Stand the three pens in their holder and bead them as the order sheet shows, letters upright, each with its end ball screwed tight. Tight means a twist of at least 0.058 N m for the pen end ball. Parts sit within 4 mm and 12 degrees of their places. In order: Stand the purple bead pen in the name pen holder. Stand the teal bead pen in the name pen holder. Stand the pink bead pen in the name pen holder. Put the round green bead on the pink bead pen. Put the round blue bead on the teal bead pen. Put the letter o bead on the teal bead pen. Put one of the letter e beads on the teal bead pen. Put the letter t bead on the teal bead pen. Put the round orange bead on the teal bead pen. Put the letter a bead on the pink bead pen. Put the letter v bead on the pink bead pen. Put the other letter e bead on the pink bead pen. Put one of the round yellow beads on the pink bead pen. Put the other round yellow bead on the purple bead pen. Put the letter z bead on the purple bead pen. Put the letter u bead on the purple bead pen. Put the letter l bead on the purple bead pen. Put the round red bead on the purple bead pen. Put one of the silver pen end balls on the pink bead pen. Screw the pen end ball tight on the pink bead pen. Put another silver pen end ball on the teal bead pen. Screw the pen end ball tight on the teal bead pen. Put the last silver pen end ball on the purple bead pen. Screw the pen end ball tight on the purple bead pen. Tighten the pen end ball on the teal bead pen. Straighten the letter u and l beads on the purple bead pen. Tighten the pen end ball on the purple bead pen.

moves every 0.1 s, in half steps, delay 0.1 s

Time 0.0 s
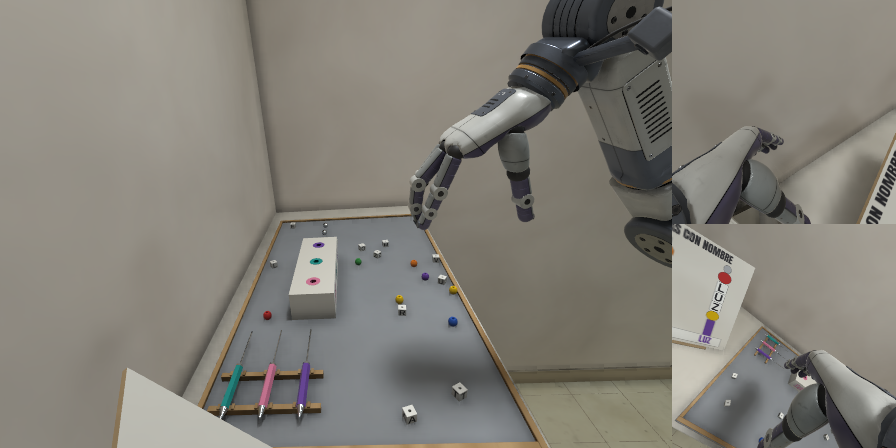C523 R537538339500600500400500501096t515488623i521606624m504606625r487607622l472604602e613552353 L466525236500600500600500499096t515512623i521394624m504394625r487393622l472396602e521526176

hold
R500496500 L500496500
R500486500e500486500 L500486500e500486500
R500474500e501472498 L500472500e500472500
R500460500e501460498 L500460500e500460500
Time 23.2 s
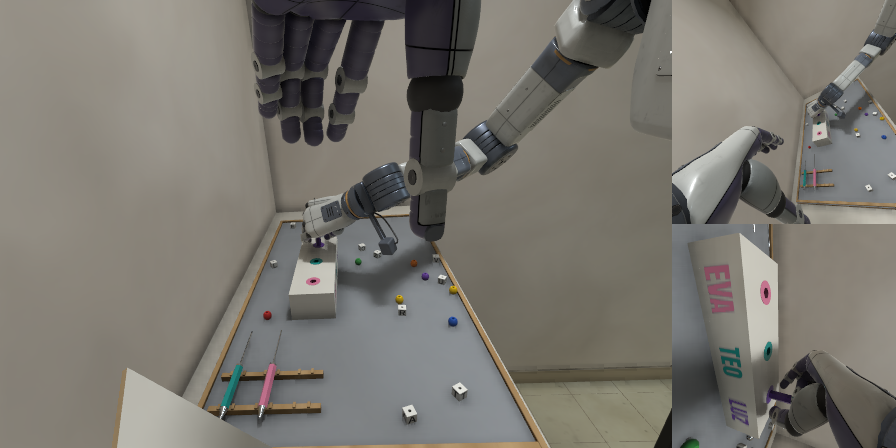C523 R485579417478566572404500471015t515525625i515568626m507542572r490542563l479538558e582542441 L504511298489597523540526412096t515512623i521394624m504394625r487393622l472396602e564516216

R496488424477498498500m500501502r500499501
R483486425469498497500r500499501l500500501
R475490433465498496500
R475492442463498495500t500501500i500499500r500499501
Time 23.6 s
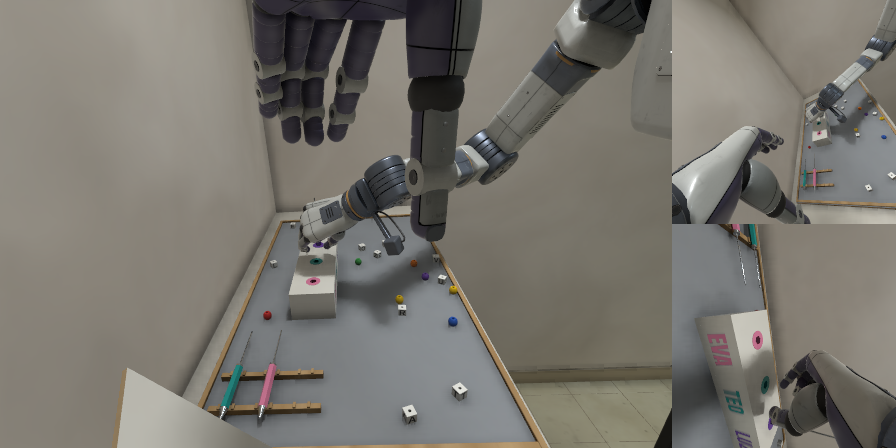C523 R483577401478578559405496470016t515525625i515568626m507543574r490541565l478538559e578545434 L504511298489597523540526412096t515512623i521394624m504394625r487393622l472396602e564516216

R474492444462500494500
R475492442461500496500
R473492441463500497500
R473492441463500497500
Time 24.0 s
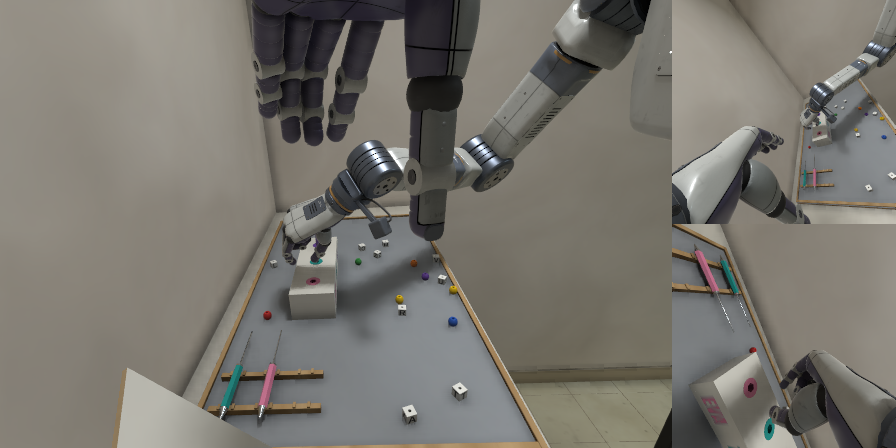C523 R478576387481592535405491471015t515526625i515568626m507543574r490540566l478538559e574547427 L504511298489597523540526412096t515512623i521394624m504394625r487393622l472396602e564516216

R475494442462500499500e483502477
R474494444462500499500t500501500i500499500
R474494444462502499500
R476496444462502499500
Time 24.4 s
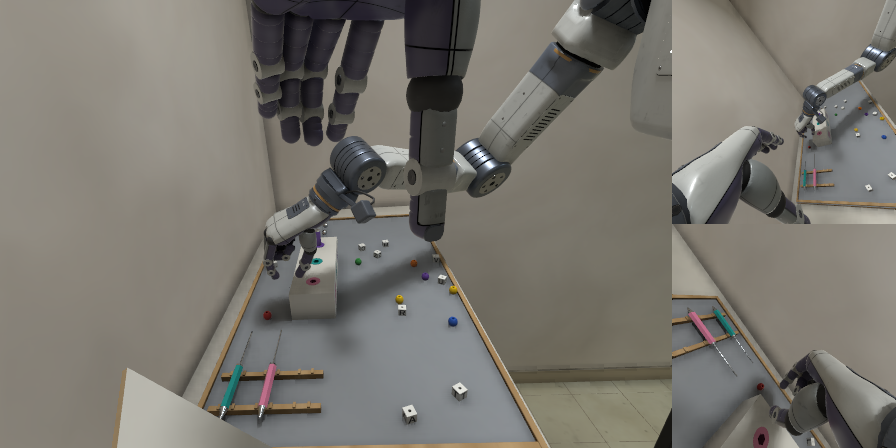C523 R472575374483598508404485475014t515527625i515567626m507543574r490540566l478538559e570547421 L504511298489597523540526412096t515512623i521394624m504394625r487393622l472396602e564516216

R476500444462502499500
R474504444464504500500
R475508446464504500500
R477512447461504501500
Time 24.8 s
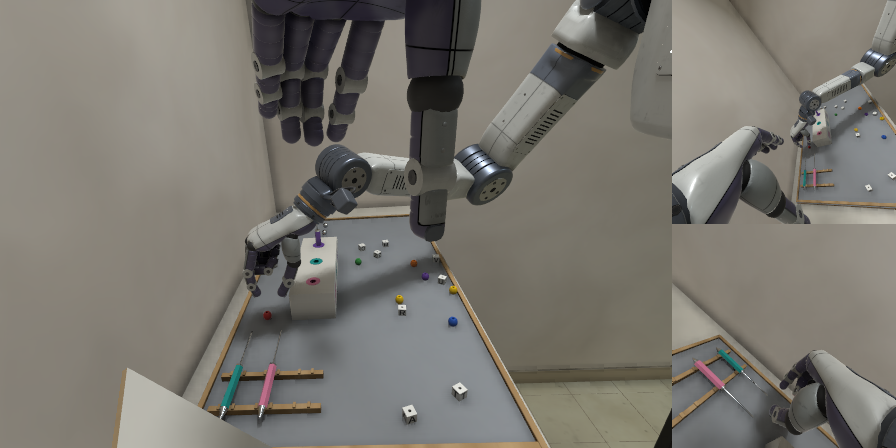C523 R466575360484597481404480482013t515527625i515567626m507543574r490540566l478538559e568549414 L504511298489597523540526412096t515512623i521394624m504394625r487393622l472396602e564516216

R478518449463504501500
R479524447464506500500
R478528449462506499500e491502478
R479532454464506500500e487496489
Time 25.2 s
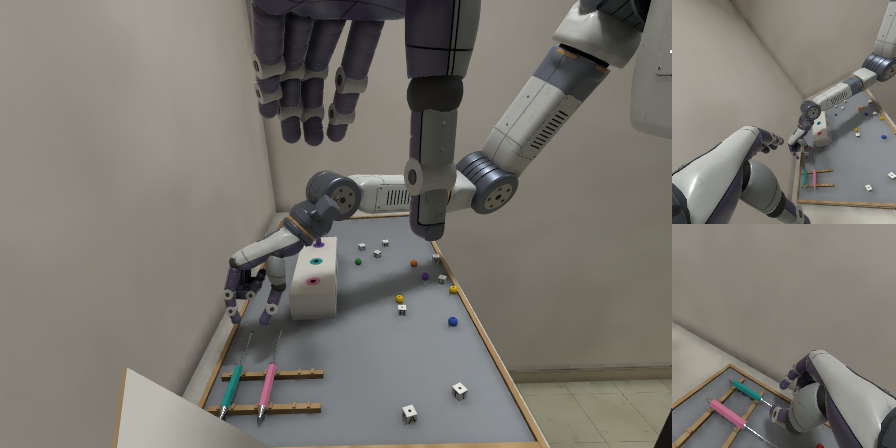C523 R461579348483588455403477492013t515527625i515567626m507543574r490540566l478538559e567550407 L504511298489597523540526412096t515512623i521394624m504394625r487393622l472396602e564516216

R481536459468506501500e488496485
R488528470476504502500
R495514485487502500500
hold
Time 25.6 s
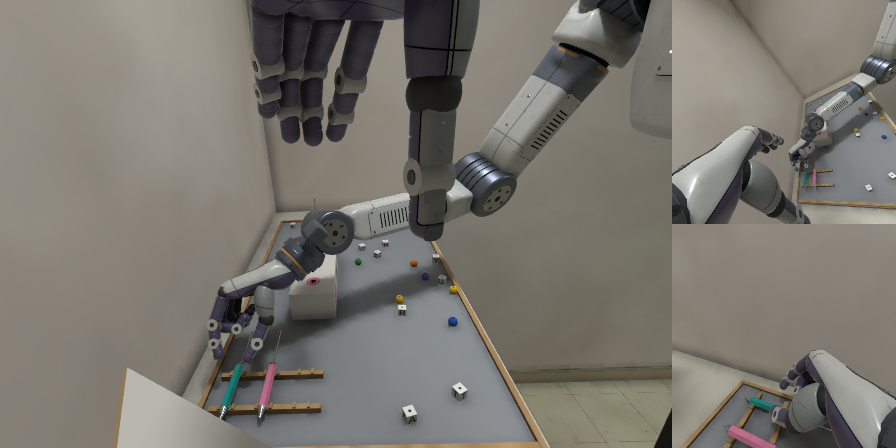C523 R458585340481577439403476500013t515527625i515567626m507543574r490540566l478538559e565550404 L504511298489597523540526412096t515512623i521394624m504394625r487393622l472396602e564516216

hold
hold
hold
R500522500502504501500
R499540497501506503500
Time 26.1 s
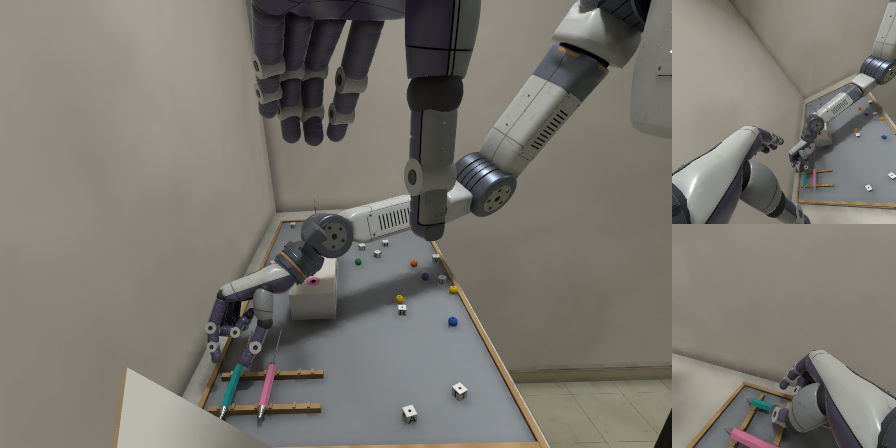C523 R458586339481576438403476501013t515527625i515567626m507543574r490540566l478538559e565550404 L504511298489597523540526412096t515512623i521394624m504394625r487393622l472396602e564516216

R501540496
R501528498t500506500i500495500
R500518500
R498510499t500506500i500494500
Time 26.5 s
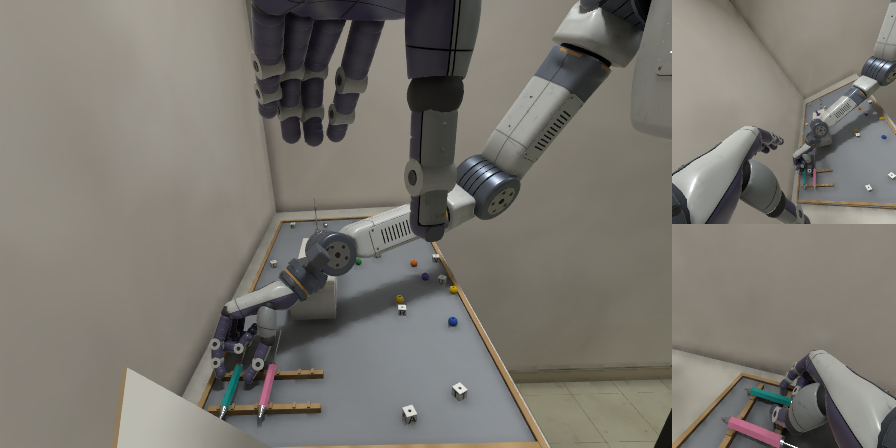C523 R458593339479576439403475503009t516530625i515565626m507543574r490540566l478538559e565550402 L504511298489597523540526412096t515512623i521394624m504394625r487393622l472396602e564516216

Rt499506500i500494500
Rt499505500i501494500
Rt499506500i501494500
Rt499504499i501496499
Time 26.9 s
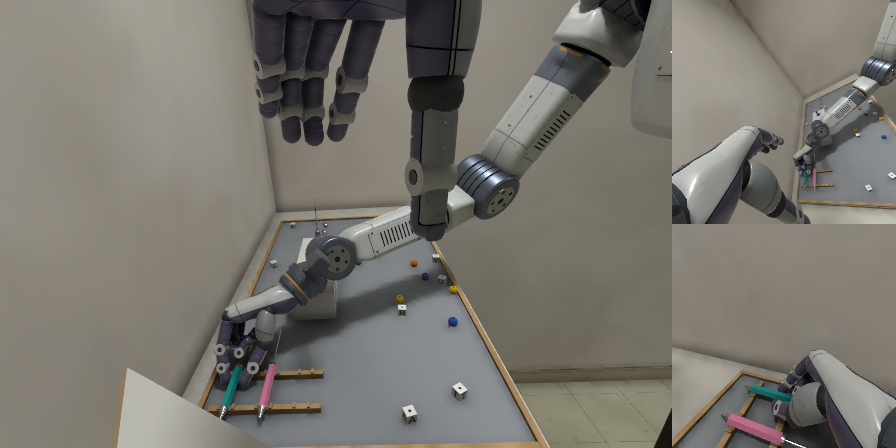C523 R458594339479576439403475503001t516535625i516559626m507543574r490540566l478538559e565550402 L504511298489597523540526412096t515512623i521394624m504394625r487393622l472396602e564516216

R499498502t500508497i501493497m500500498r500500499l501501499
R499486502t499507497i500494497m500500497r500500497l501501497
R499468502m500500497
R500454500t500505498m500500497r500500497l500500497
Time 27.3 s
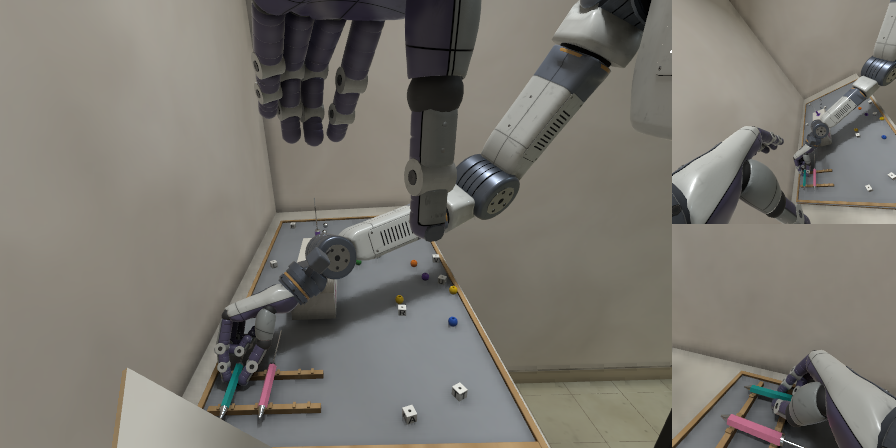C523 R458592339479576439403475503000t516536625i516558625m507544572r490540564l479539557e566550402 L504511298489597523540526412096t515512623i521394624m504394625r487393622l472396602e564516216

R503452499m500500497r500500497
R501470498
R500490500i501495499m500500498r500501498l500501499
hold
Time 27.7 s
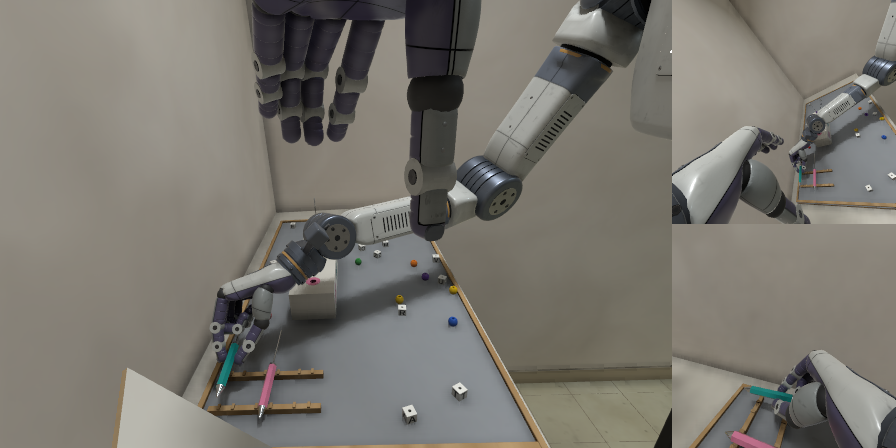C523 R458584339479577439403475503000t516536624i516558625m507544569r490540561l479539555e566551402 L504511298489597523540526412096t515512623i521394624m504394625r487393622l472396602e564516216

hold
hold
hold
hold
hold
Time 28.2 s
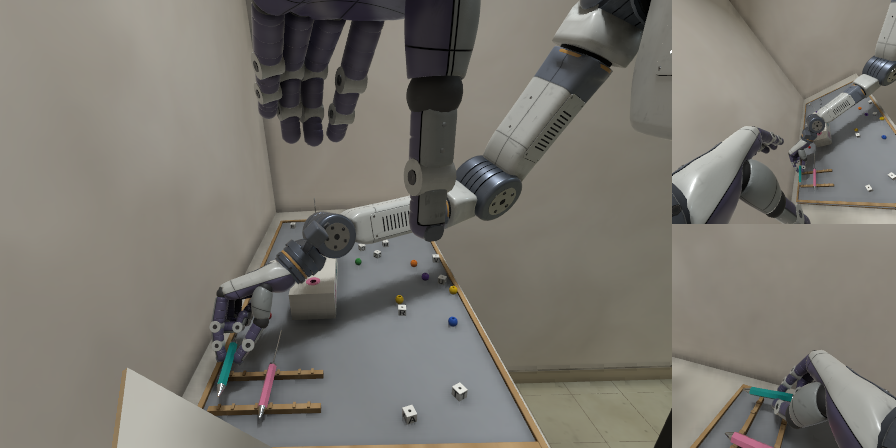C523 R458584339479576439403475503000t516536624i516558626m507544568r490541560l478540554e566551402 L504511298489597523540526412096t515512623i521394624m504394625r487393622l472396602e564516216

hold
R501500498
hold
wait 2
R508490518513498499500
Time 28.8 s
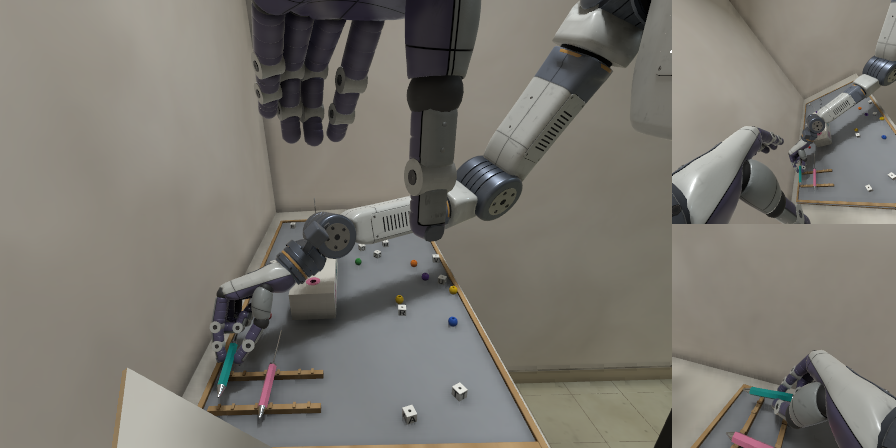C523 R458584339479576439403475503000t516536624i516558626m507544568r490541560l478540554e567551402 L504511298489597523540526412096t515512623i521394624m504394625r487393622l472396602e564516216

R516478538528498500500e508500531
R521472548533498502500t502506499i501494498m500500499
R522474551536496500500t502507498i501493497m500500498r500501499l500500499
R520474550539496499500t501508498i501492497r500501498l500501498
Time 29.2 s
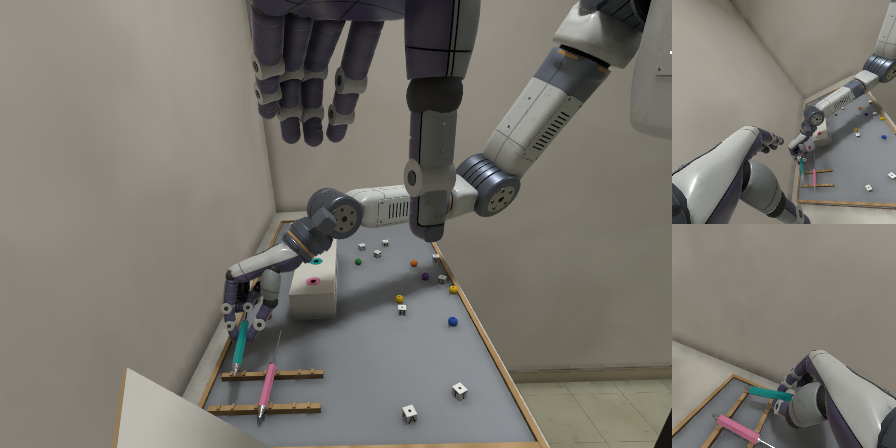C523 R462580349480589458403475495000t517536625i516558625m507544567r490541560l478540554e568551409 L504511298489597523540526412096t515512623i521394624m504394625r487393622l472396602e564516216

R521474548539496499500t500509497i501491497m500500497r500501498
R521474546538496501500t500510497i501490497r500501498l500501498
R523474549536498500500t501511496i502489496m500501498r500501498
R523474549537498499500m500501498
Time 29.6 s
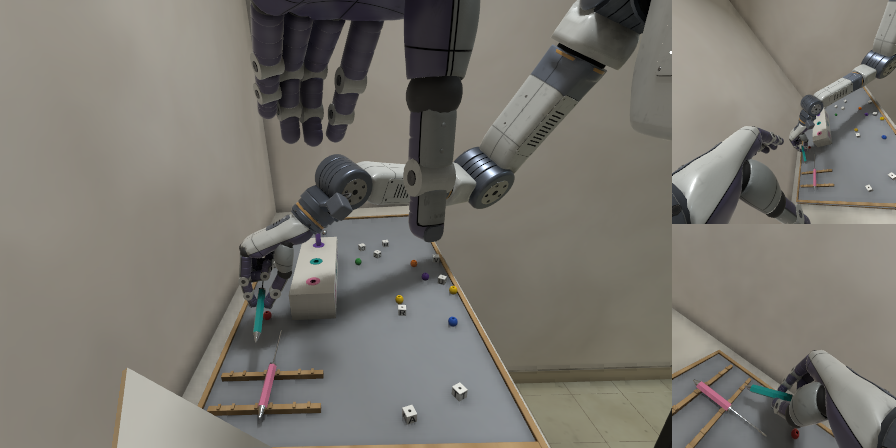C523 R467574361480597484404478486000t517537624i516558625m507544564r490543557l478542552e569549416 L504511298489597523540526412096t515512623i521394624m504394625r487393622l472396602e564516216

R523474549539498499500
R521476548539498499500
R521478548539500499500
R523478549536500500500
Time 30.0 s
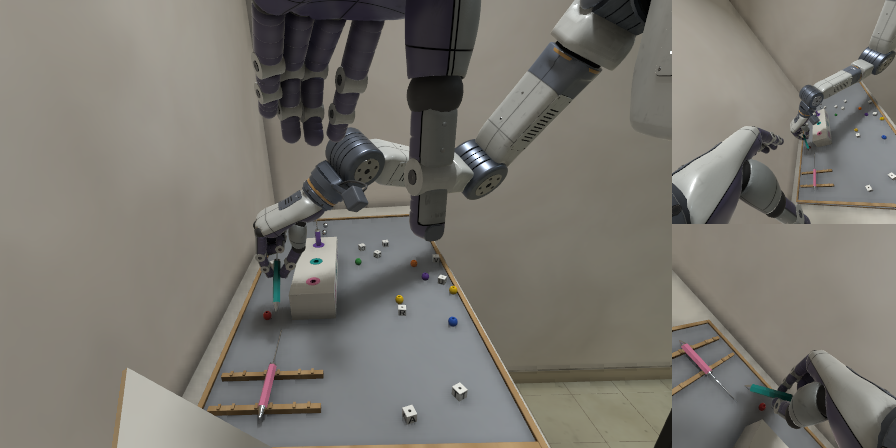C523 R472569372480597512404483480000t517537624i516558625m507545563r490543556l478542551e568546422 L504511298489597523540526412096t515512623i521394624m504394625r487393622l472396602e564516216

R523478549538500501500t500510497i501490497
R523480549538500501500t500511497i502489497
R522482551538502501500i502489496
R523484549538502501500i502488496e499482527
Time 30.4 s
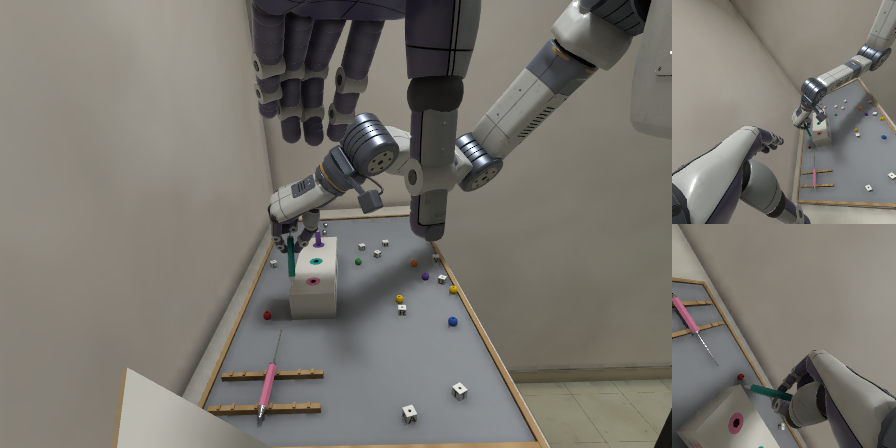C523 R477564384479590539404488476000t517537624i516558626m507545563r490543556l478542551e568544428 L504511298489597523540526412096t515512623i521394624m504394625r487393622l472396602e564516216

R523488549538502501500t500509497i501489496
R523492553538502501500t501511496i502489496
R524500551536504500500t500509497i501490497
R520512544530504500500t500505498i501494498
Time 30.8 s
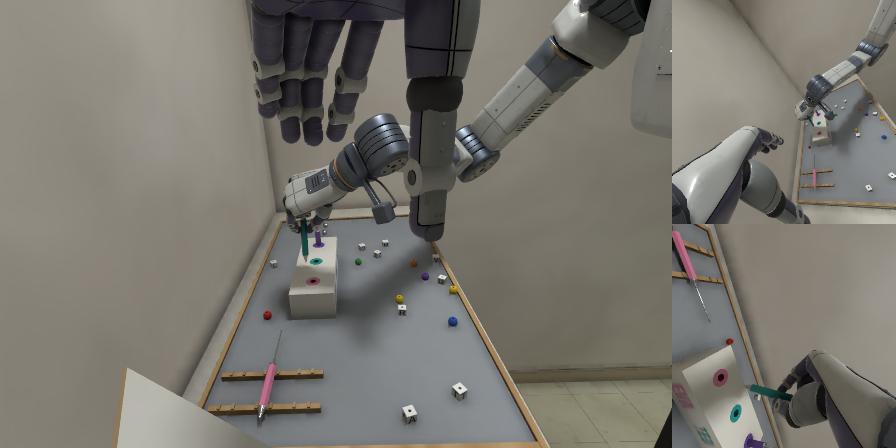C523 R482562396479575562403493475000t517537624i516558625m507545563r490543556l478542551e569541433 L504511298489597523540526412096t515512623i521394624m504394625r487393622l472396602e564516216

R515522533523502500500t500504499i501495498m500500502r500500501l501500501
R508518518513500500500m500499503r500499502
Rl501499502
Rm499500502
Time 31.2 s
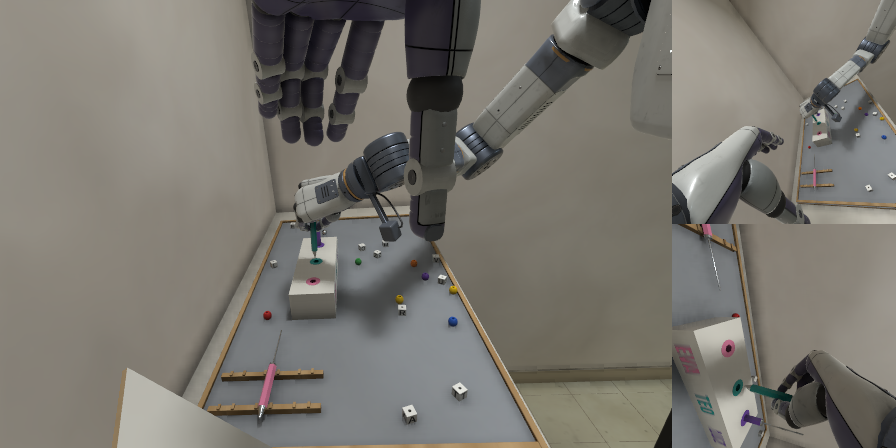C523 R484565401479568570403496475000t517536624i516558625m507544565r490542558l479541553e572541435 L504511298489597523540526412096t515512623i521394624m504394625r487393622l472396602e564516216

hold
hold
R498512499508502495500
R496524499516502491500
R497528497513500494500
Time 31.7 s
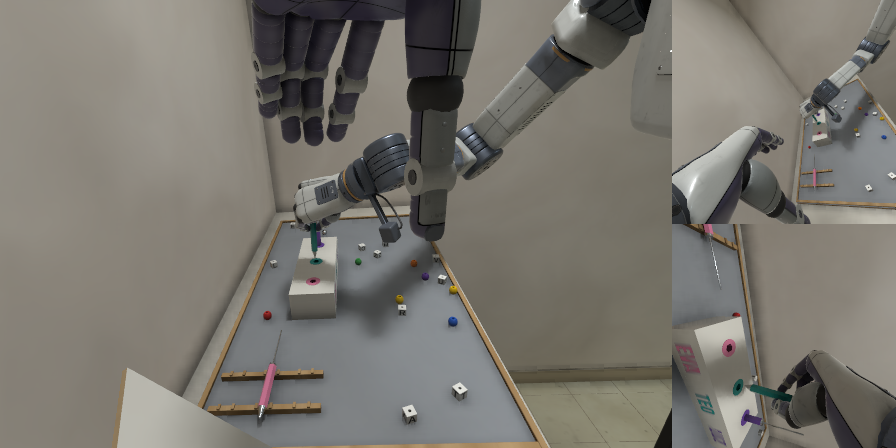C523 R484566401481566573403499476001t517536624i516558625m506544566r490542559l479541553e570541433 L504511298489597523540526412096t515512623i521394624m504394625r487393622l472396602e564516216

R501528498
R502522501
R502516501
R500512500
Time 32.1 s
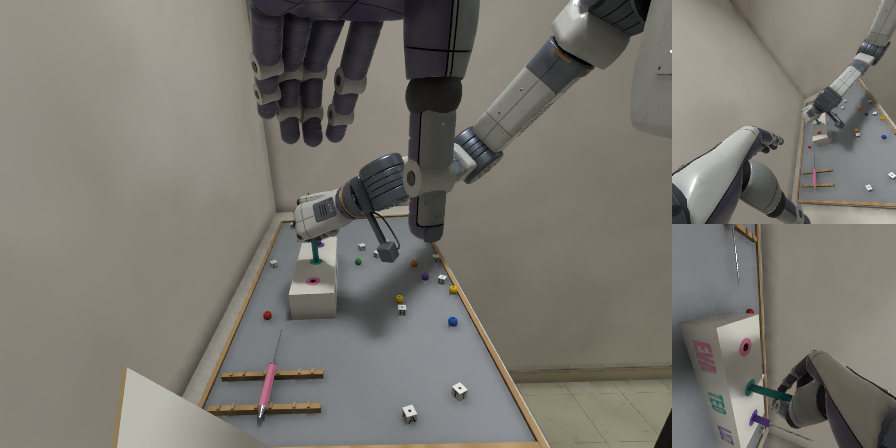C523 R484571401482563575403502476001t517536624i516558625m506544566r490542559l479541553e571542432 L504511298489597523540526412096t515512623i521394624m504394625r487393622l472396602e564516216

R500510500
R500506500
hold
R500500500
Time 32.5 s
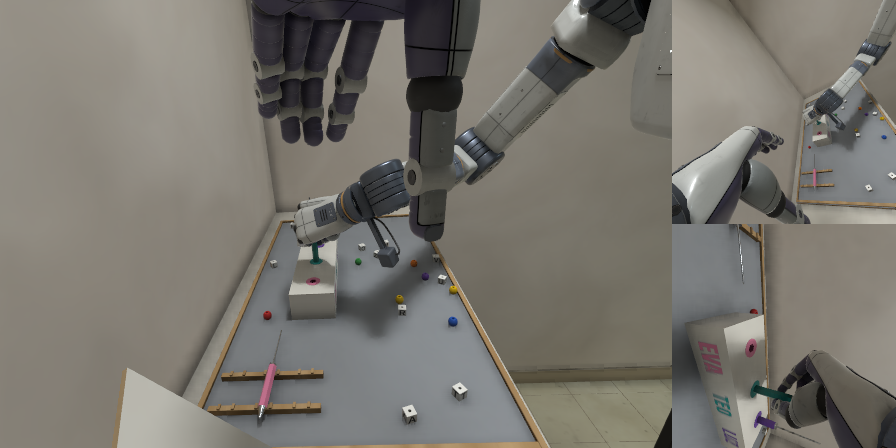C523 R484573401482563575403502476001t517536624i516558625m506544566r490542559l479541553e571542432 L504511298489597523540526412096t515512623i521394624m504394625r487393622l472396602e564516216

hold
R500502500
R500516500
R501530498
R501530498
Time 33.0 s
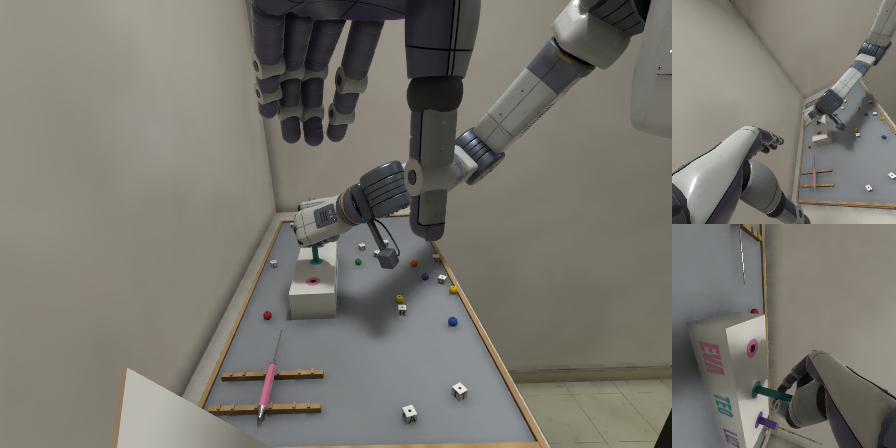C523 R484575401482563575403502476001t517536624i516558625m506544566r490542559l479541553e572543431 L504511298489597523540526412096t515512623i521394624m504394625r487393622l472396602e564516216

R500520500t500504499i500496499r500500501
R500512500t500502500i500499500r500500501
R500506500t500499500i500501500r500500499
Rt500497500i500503500r500500499
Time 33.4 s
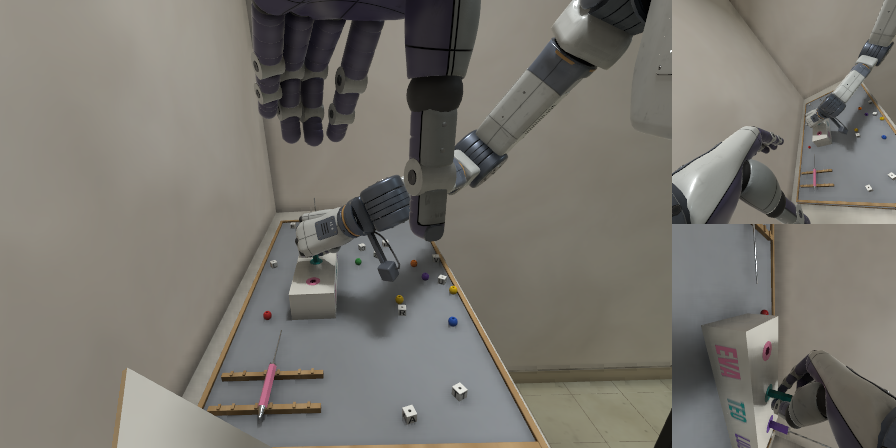C523 R484580401482563575403502476001t517535625i516559625m506544566r490542559l479541554e572544431 L504511298489597523540526412096t515512623i521394624m504394625r487393622l472396602e564516216

Rt500495500i500505500
Rt499490500i499510500m500500502r500499503l500500502
Rt499492500i499507500r500498503l500500503
Rm500498505r500497504l500500503
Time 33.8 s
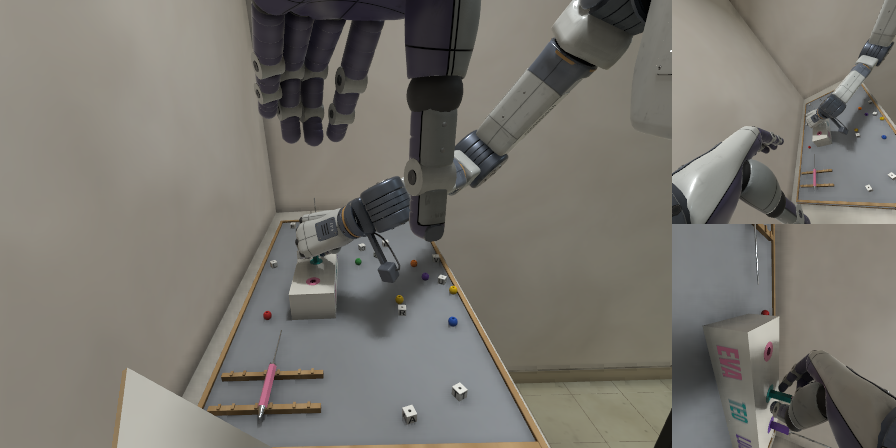C523 R484580401482563575403502476012t516528625i516566625m506544567r490541560l479540555e572544431 L504511298489597523540526412096t515512623i521394624m504394625r487393622l472396602e564516216

Rr500499503
R500500496m500500505l500500502
R504496472498500499500m500500502r500500502e490504488
R509492446494500498500t500501500m500500502r500500502e484508473
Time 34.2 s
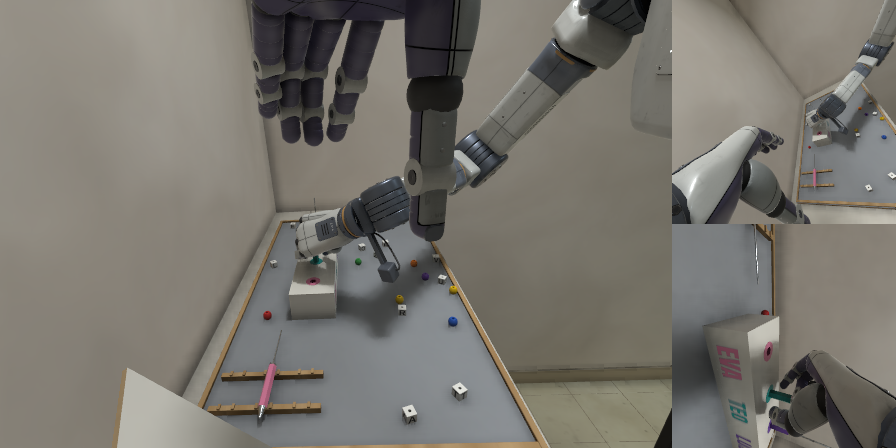C523 R484580400482563575403502476016t516525625i515568625m506543572r491540564l478540557e572544430 L504511298489597523540526412096t515512623i521394624m504394625r487393622l472396602e564516216

R506490432484498498500m500500501l500499501
R497492433471496498500m500501501r500501501l500499502
R491494443463498495500m500501501
R487496455461498496500i500499500
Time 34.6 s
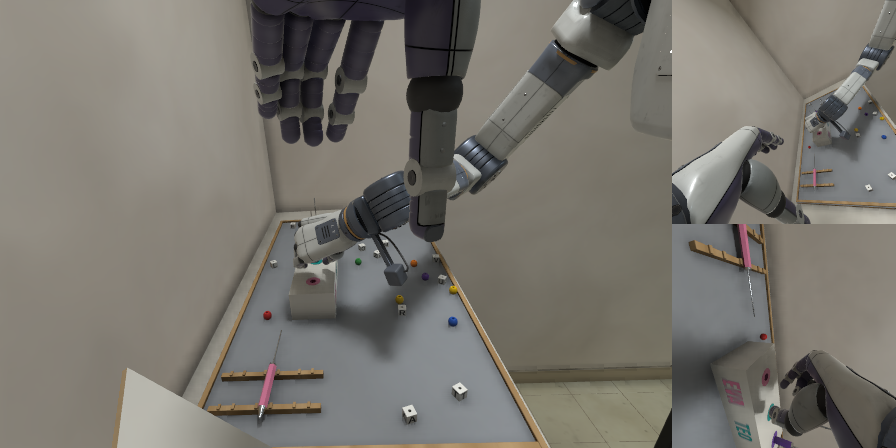C523 R484578386482575564403499474015t516526625i515568625m506543574r491540566l478539559e570546424 L504511298489597523540526412096t515512623i521394624m504394625r487393622l472396602e564516216

R485498458463498497500
R487498461463498497500
R487498461462498499500
R487498459461498501500
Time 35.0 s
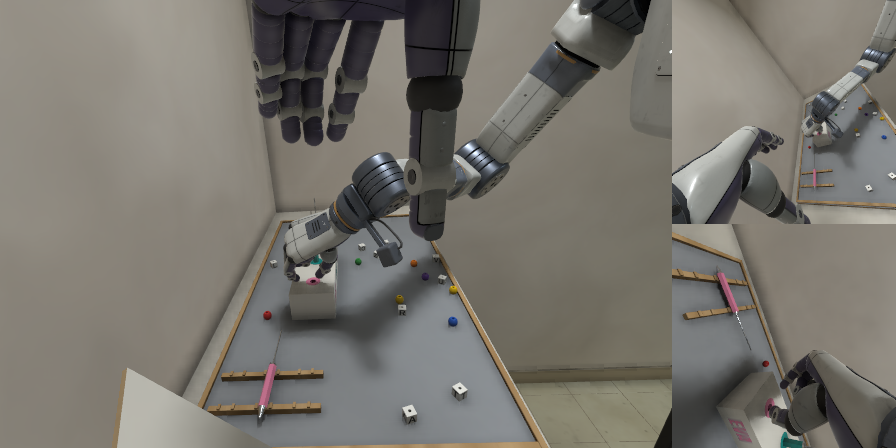C523 R481578376484590541404495474015t516526625i515568625m506544574r491540566l478539560e570547421 L504511298489597523540526412096t515512623i521394624m504394625r487393622l472396602e564516216

R487498461462500499500
R487500461462500499500
R487502461461500501500e504504495
R487502461463500501500t500502500i500499500
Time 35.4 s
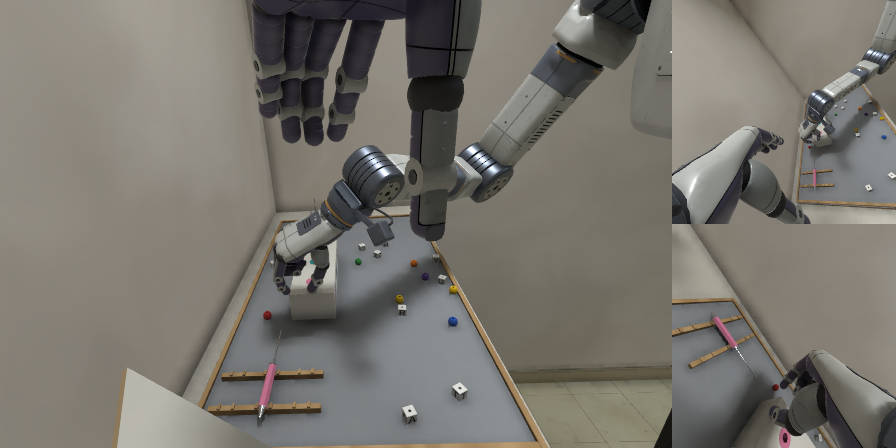C523 R478578366484598513404488476015t516526625i515568625m506544574r491540566l478539560e571549419 L504511298489597523540526412096t515512623i521394624m504394625r487393622l472396602e564516216

R486502463464502500500t500501500
R487504461461502501500
R488506464461504501500t499500500
R488508464461504501500
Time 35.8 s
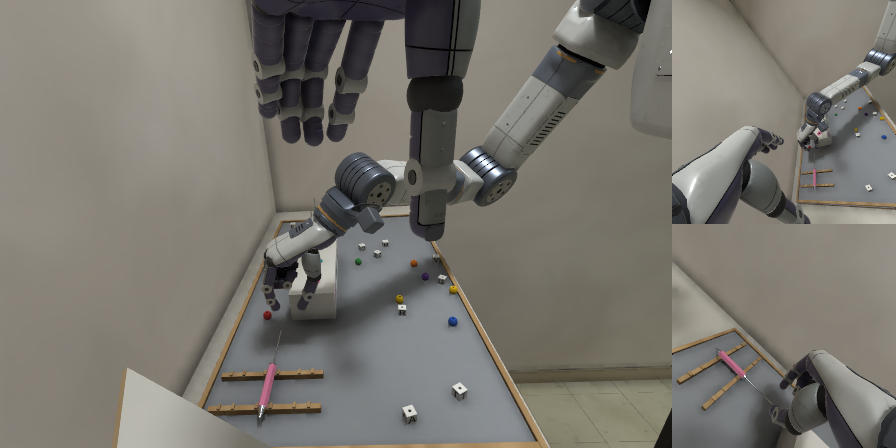C523 R475579357484598486403481482013t516527625i515567625m506544574r491540566l478539560e573551416 L504511298489597523540526412096t515512623i521394624m504394625r487393622l472396602e564516216

R488512464463504501500
R489514462463504501500
R488514464461504501500
R488518464464506500500
